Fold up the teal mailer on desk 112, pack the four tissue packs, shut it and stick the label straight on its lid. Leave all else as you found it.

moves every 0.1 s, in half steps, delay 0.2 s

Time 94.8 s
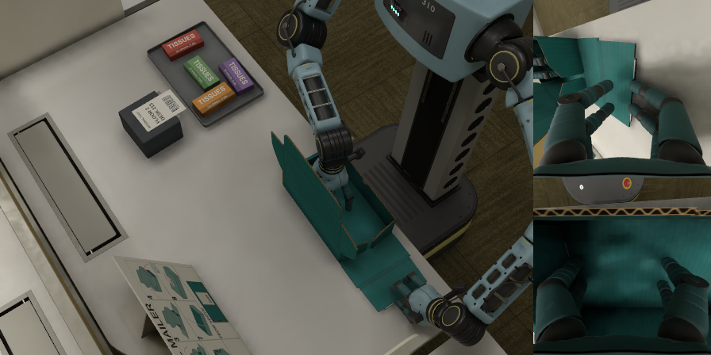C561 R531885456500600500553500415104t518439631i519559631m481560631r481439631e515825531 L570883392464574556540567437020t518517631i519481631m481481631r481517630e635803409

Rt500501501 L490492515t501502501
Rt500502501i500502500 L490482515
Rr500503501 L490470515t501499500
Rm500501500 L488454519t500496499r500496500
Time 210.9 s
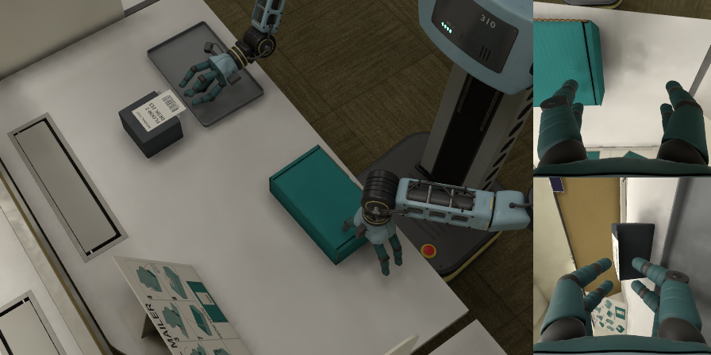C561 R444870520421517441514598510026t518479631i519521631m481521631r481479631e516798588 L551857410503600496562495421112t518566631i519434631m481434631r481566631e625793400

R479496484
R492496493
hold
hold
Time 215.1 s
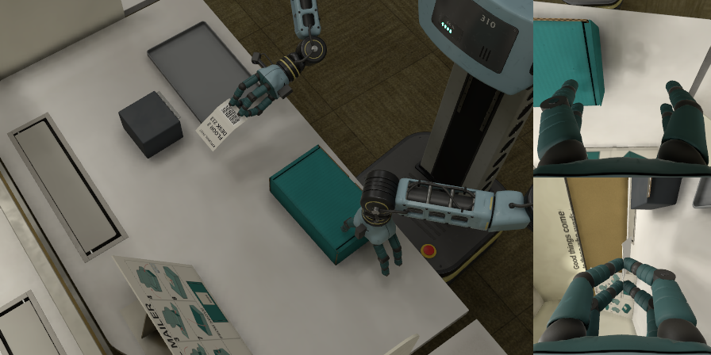C561 R480851493422522441517598514000t518496630i519507631m481507630r481496630e515795588 L551857410504600496562495421112t518566631i519434631m481434631r481566631e624793400

R604496429
R606498428502498496500e500564415
R606498428
R606496428502498496500
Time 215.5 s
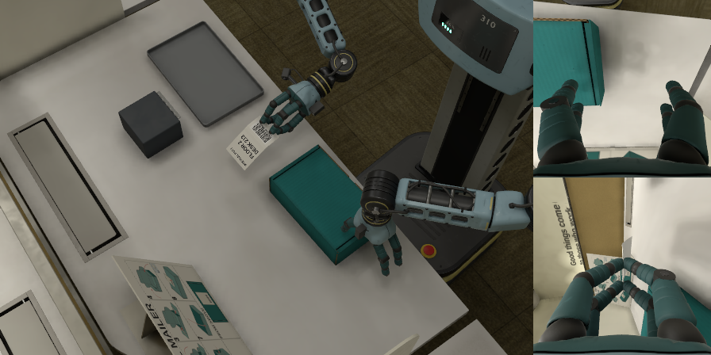C561 R498851481423524441519597515000t518496630i519507631m481507630r481496630e514806577 L551857410504600496562495421112t518566631i519434631m481434631r481566631e624793400

R605496431
R605496431502500496500
R605496431502498496500
R599496432502498496500e545546401
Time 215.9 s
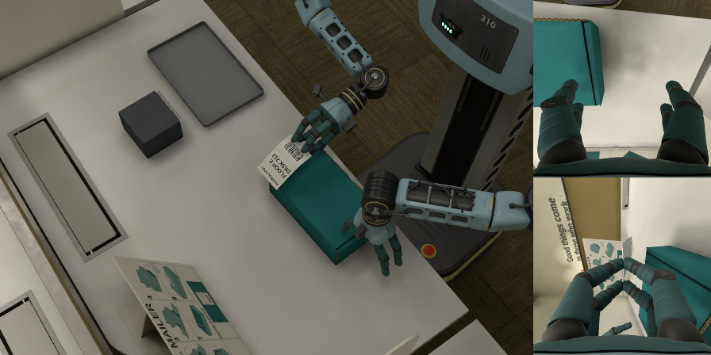C561 R517850468424527441521596517000t518496630i519507631m481507630r481496630e516817561 L551857409504600496562495421112t518566631i519434631m481434631r481566631e624793400

R570498453
R537498476
hold
hold
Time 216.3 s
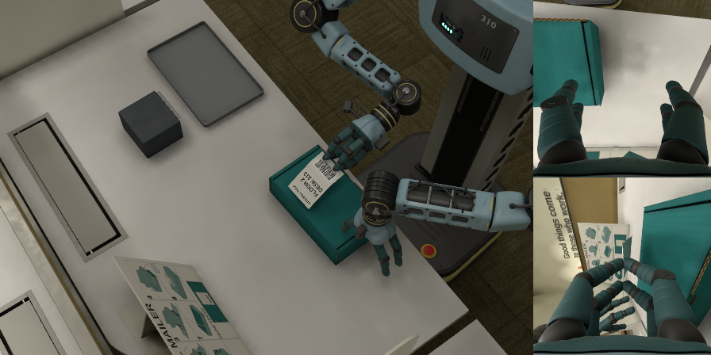C561 R533850456424529441523596518000t518496630i519507631m481507630r481496630e523826545 L551857409503600496562495421112t518566631i519434631m481434631r481566631e624793400

hold
hold
hold
R499500503
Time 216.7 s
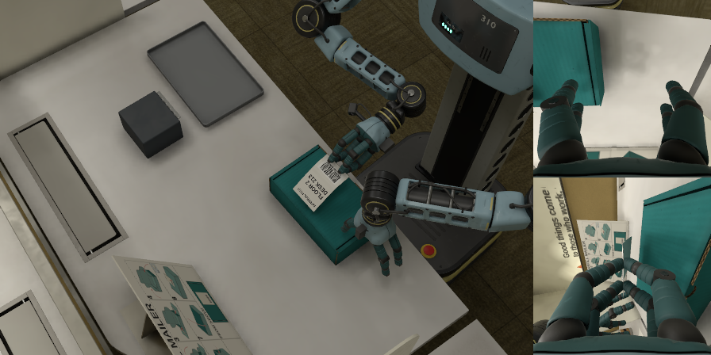C561 R535850456425529441523596518000t518496630i519507631m481507630r481496630e524827544 L551857409503600496562495421112t518566631i519434631m481434631r481566631e624793400

hold
R499500503
hold
hold
R499524503505502493500
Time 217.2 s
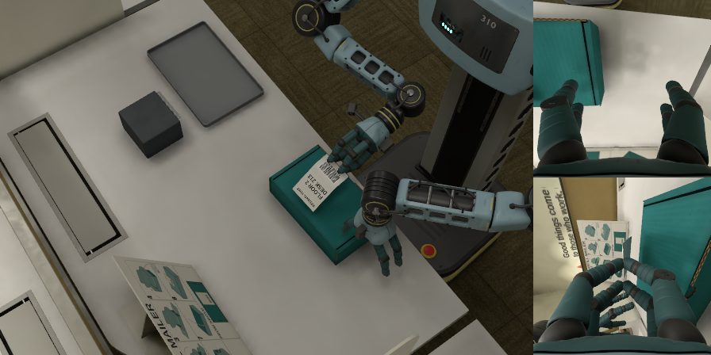C561 R534850456425529441523596518000t518496630i519507631m481507630r481496630e524826544 L551857409503600496562495421112t518566631i519434631m481434631r481566631e624793400

R500548504512502484500 L499500505
R503554505518502478500 L492500514500502500500
R506544506520500475500 L481502527
R506532506523500471500 L467506544
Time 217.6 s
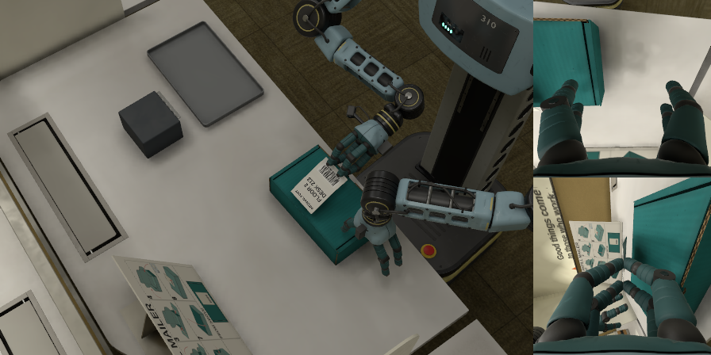C561 R534855456426536443528593522000t518497630i519507631m481507630r481496630e525827544 L551857410503600496562495421112t518566631i519434631m481434631r481566631e624793400

R505524504524500470500 L458508556
R502516503521500472500 L459510558
R501510502518500476500 L463510551
R501506502515500478500 L468510546
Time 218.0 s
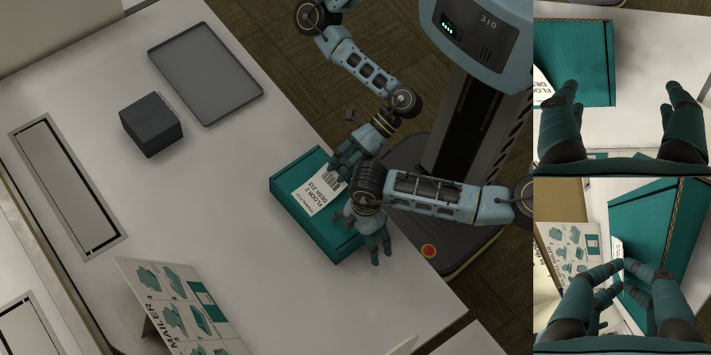C561 R535862457434555449543584534000t518497630i519507631m481507630r481496630e525827545 L545858417504600496561495421112t518566631i519434631m481434631r481566631e619794403

R503504501514500480500 L471512542
R503502501511498487500 L473518538
L476526534
L486534524e479508519
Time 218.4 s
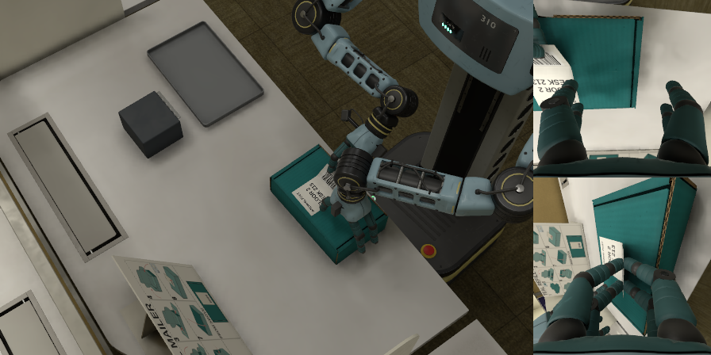C561 R535863457441566454553575541000t518496630i519507631m481507630r481496630e524827545 L540860424504600496561495421112t518566631i519434631m481434631r481566631e611796408

L494538513e489510513
Ri500483491r500519489 L500540504
L501538502
L503530501
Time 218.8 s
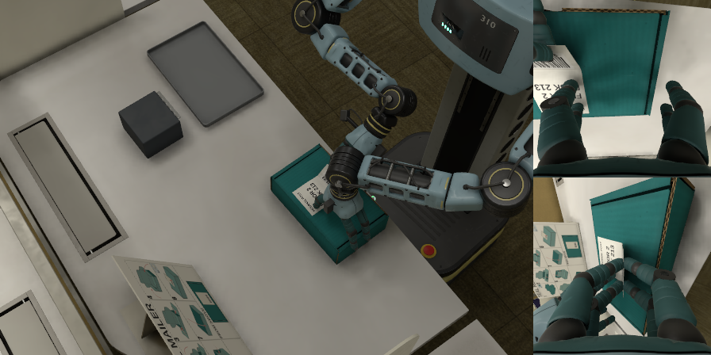C561 R535864457443569456554572543000t518497630i519508631m481507630r481496630e524826544 L536867428504600496561495421112t518566631i519434631m481434631r481566631e607798411

hold
hold
Li500502501
L501520502m500503502
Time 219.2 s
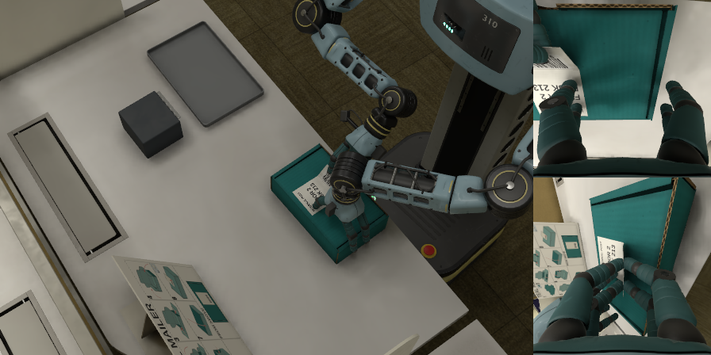C561 R535864457443569456554572543000t518497630i519508631m481507631r481496630e524826545 L536868428500600499561499421112t518566631i519433631m481432630r481566631e609799411

Rt500508496i500487493m500486493r500514492
R504496502t500503499i500495498m500495498r500505498
Rt500499500i500501500m500501500r500499500 Li500503501m500504502
R505496504t500497500i500503500m500503500r500497500
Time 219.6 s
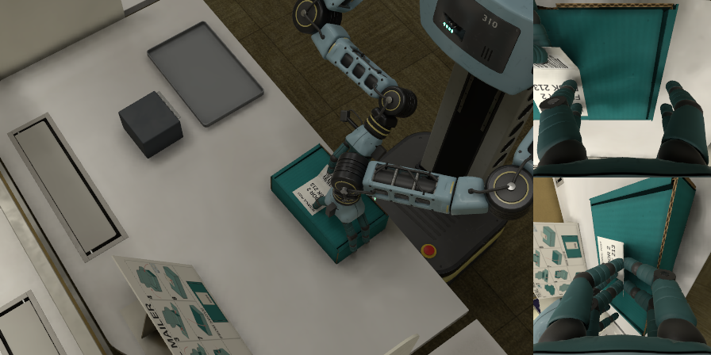C561 R535864457443569456554572543000t518497630i519508631m481508631r481496630e524826544 L536868428499600500561500420112t518566631i519433631m481432630r481566631e609799411

R505496504t500495500i500505500m500504500r500495500
Rt500490500i500508499m500509499r500489500 Lm500504502
R506496506i500507498m500509499r500491500 Lm500505502
R510496510t500494500i500506498m500508499
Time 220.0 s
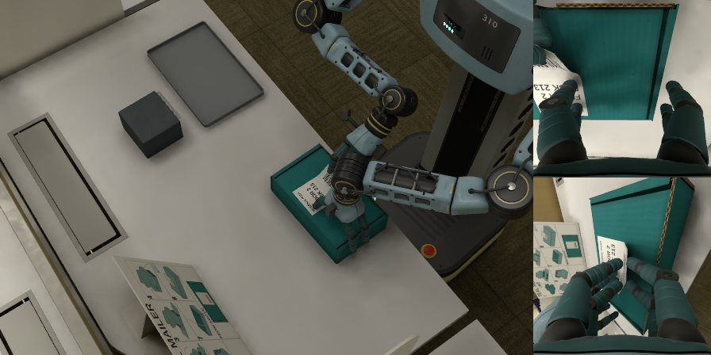C561 R536864457443569456554572543005t518492630i519514632m481512631r481492631e524826545 L536868428499600500561500420112t518566631i519433631m481433631r481566631e609799411

R520494519t500497501m500502500
R532490528i500501498m500497501 Li500504502m500507503
R542486534i500499498 Lm500510504
R550480538i500496500 Li500507503m500512505
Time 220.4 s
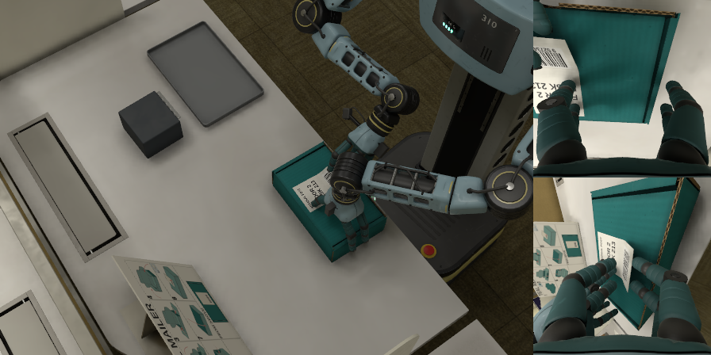C561 R537863459443569455554572543020t518485631i519521632m481520631r481484631e524827545 L536869429500600500560500420112t518566631i519431629m481428629r481566631e609800411

R540476537i500496501 Li500508503m500513505
R492472539 Li500509504m500515506
R437470538500502500500 L502512496i500509504m500516506
R397470538i500499500 L502494496i500510504m500517506
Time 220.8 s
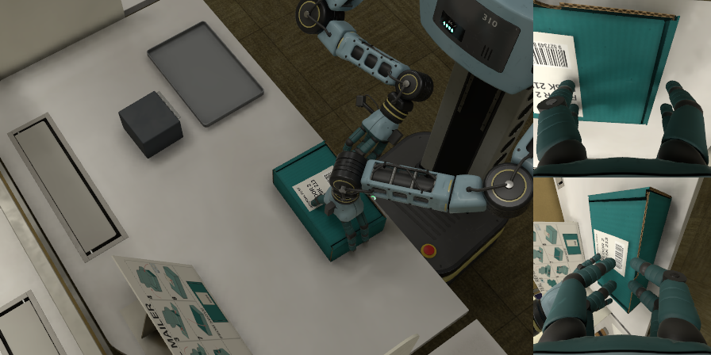C561 R545860465443569455554572543017t518484631i519518631m481516631r481484631e526828546 L536869429500600500560500420112t518566631i519431629m481428629r481566631e609800411

R383470537 L504474495i500511504m500518506
R381470538 L512464500m500518506
R384466539 L522462510
R388466541 L538476527i500497499m500497499
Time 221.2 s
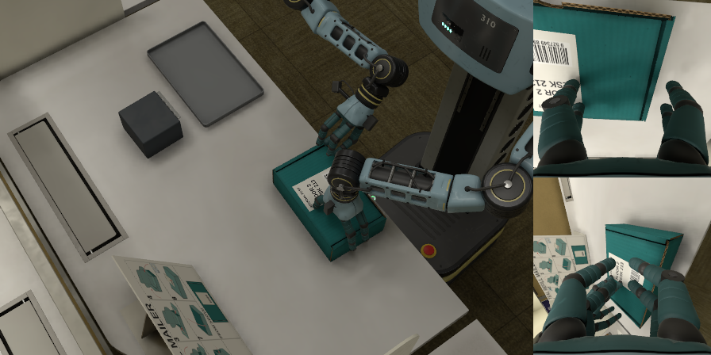C561 R531855471443569456555572543016t518484631i519517631m481516631r481484631e518821558 L536867429501600498560498420112t518566631i519436632m481436632r481566631e608799411

R388466541 L546498536i500494498m500490497
R385468540 L537522529i500494498m500489497
R389470536 L520536514
R423480526 L507538505
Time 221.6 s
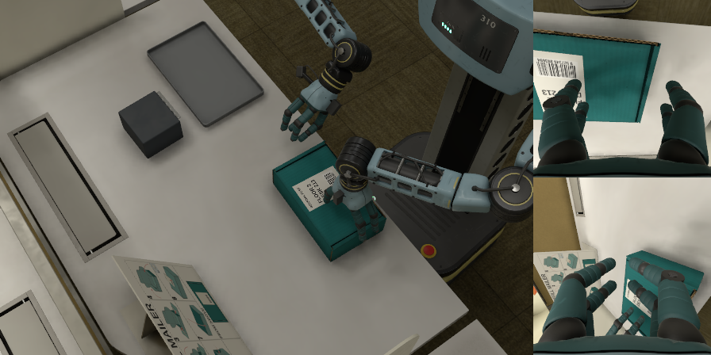C561 R508849479443569456555572543016t518484631i519517631m481516631r481484631e513808573 L542864433503600496561495421112t518566631i519437632m481439633r481566631e611798409

L503534501m500498499
R490496503 L504524500
hold
R497502499 L501520502497500495500
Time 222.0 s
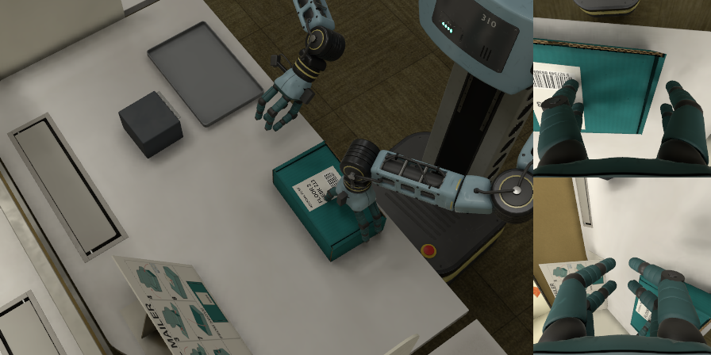C561 R495846483443569456555572542016t518484631i519517631m481516631r481484631e513798582 L543868434501600497561497421112t518566631i519434631m481434631r481566631e612800409

hold
hold
Lm500502501
hold
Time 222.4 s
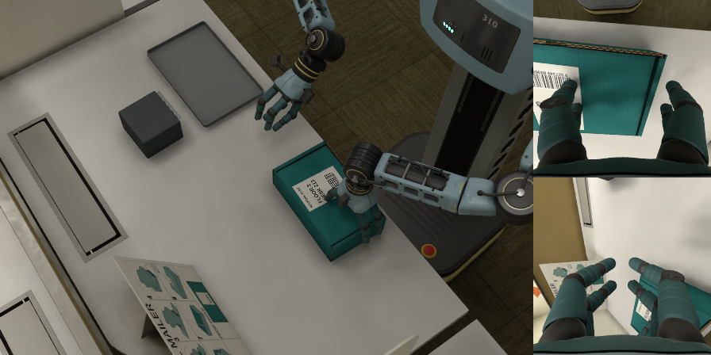C561 R495846483443569456554572542016t518484631i519517631m481516631r481484631e513798582 L544869434500600498561499421112t518566631i519433631m481433630r481566631e614801408

R498502501
hold
R497502499 Li500502500m500502501
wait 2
Li500501501m500502501
hold
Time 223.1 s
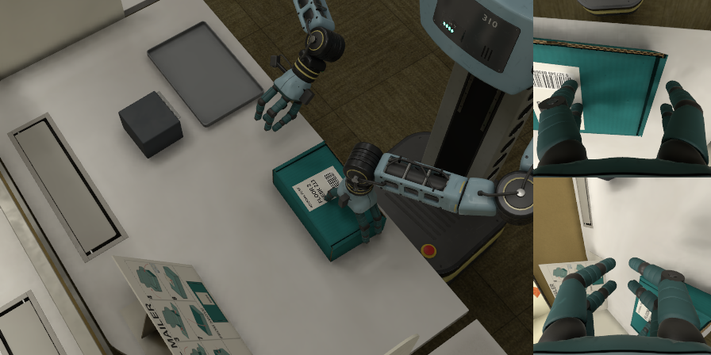C561 R495846483443569456555572542016t518484631i519517631m481516631r481484631e513798581 L544869434500600499561499421112t518566631i519434631m481433631r481566631e614801408

Rt500488500i500511500m500512500r500488500 L501504502
Rt500476500i500523500m500524500r500476500 L501480502
Rt500475500i500525500m500525500r500475500 L508454502m500502502e488470495
L523426501e506462483
Rm500509499 L555424499m500499500e537466468
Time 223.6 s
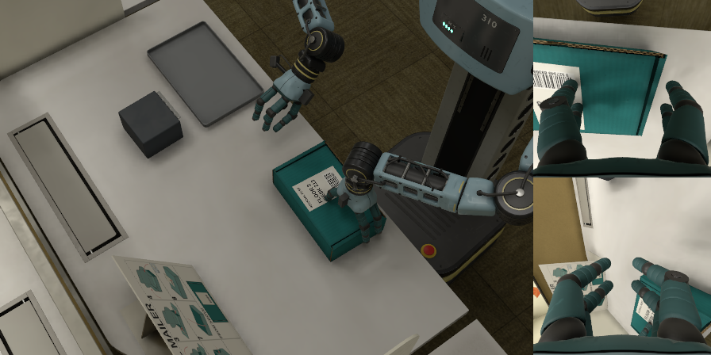C561 R495846483443569456555572542028t518478631i519521631m481521632r481479631e513799581 L544868434500600498561499421112t518566631i519434631m481434631r481566631e613800408

L592442496i500499500m500499499e566476458
L617464495
L629474493
L632478494
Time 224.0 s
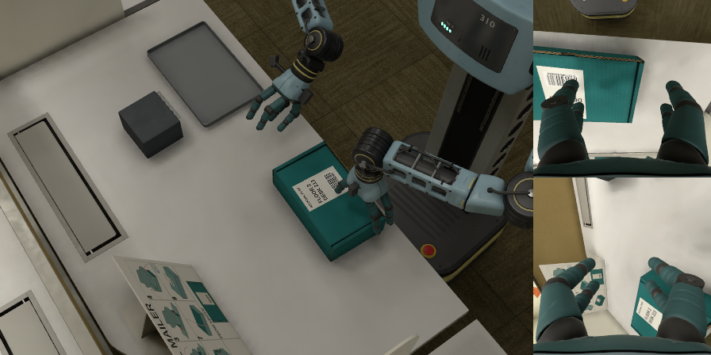C561 R494846483443569456555572542069t518457631i519542631m481542631r481458631e513798582 L549857434502600496561495421112t518566631i519435631m481435632r481566631e619795403

L633478495
L609482498
L568490498
R501500502
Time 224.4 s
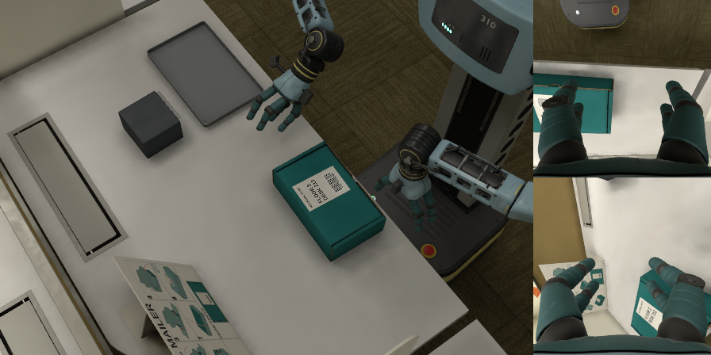C561 R495846483443569456555572542070t518457631i519543631m481543631r481457631e513798582 L573852433502600496561495421112t518566631i519434631m481434631r481566631e638792396

hold
hold
hold
hold
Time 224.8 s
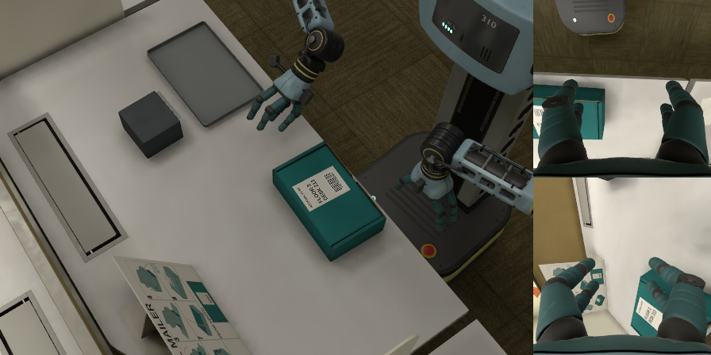C561 R495846483443569456555572542070t518457631i519543631m481543631r481457631e513798582 L581851432503600496561495421112t518566631i519434631m481434631r481566631e645791395

hold
R505498501
R505498501
R505498501
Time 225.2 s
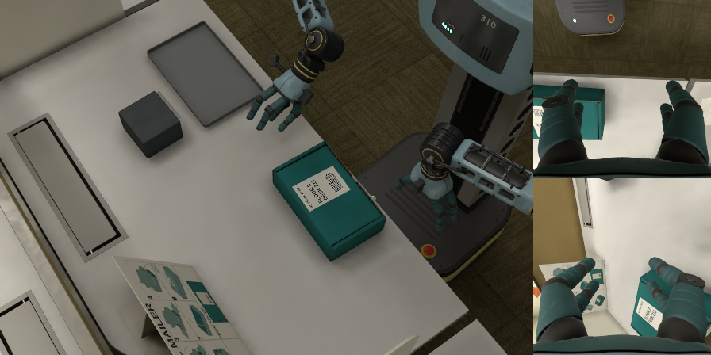C561 R495846483443569456555572542070t518457631i519543631m481543631r481457631e513798582 L582851432503600496561495421112t518566631i519434631m481434631r481566631e645791395

hold
R503498501
hold
hold
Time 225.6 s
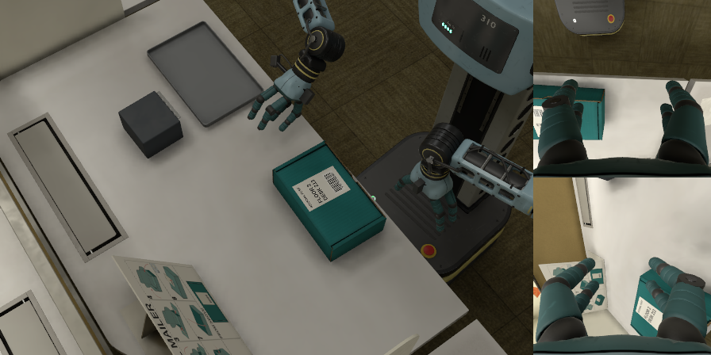C561 R495846483443569456555572542070t518457631i519543631m481543631r481457631e513798582 L581851432503600496561495421112t518566631i519434631m481434631r481566631e645791395

hold
hold
hold
hold
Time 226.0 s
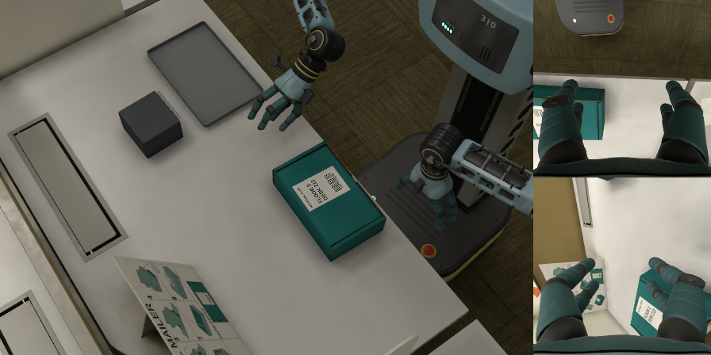C561 R495846483443569456555572542070t518457631i519543631m481543631r481457631e513798582 L581851432503600496561495421112t518566631i519434631m481434631r481566631e645791395

hold
hold
hold
hold
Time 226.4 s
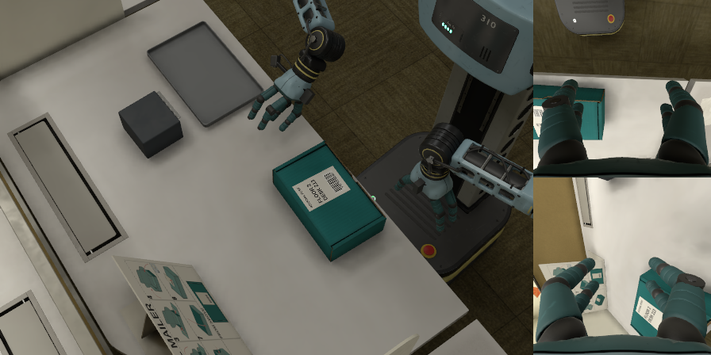C561 R495846483443569456555572542070t518457631i519543631m481543631r481457631e513798582 L581851432503600496561495421112t518566631i519434631m481434631r481566631e645791395

done
